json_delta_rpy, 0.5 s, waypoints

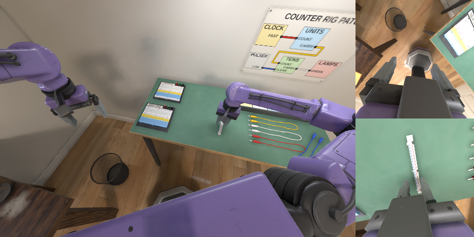R 408 -344 862, 0 1 -100, -61 -79 0, 31. L 460 219 1046, 0 0 -100, 10 -100 0, 94. Camera 119 -20 1418, 55 -15 -82, -27 -96 0

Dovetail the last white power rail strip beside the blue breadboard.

{"right": {"position": {"x": -2.5, "y": -6.8, "z": -24.3}, "rotation": {"roll": -0.3, "pitch": 0.1, "yaw": -0.3}}, "left": {"position": {"x": 0.3, "y": 0.4, "z": -0.2}}}
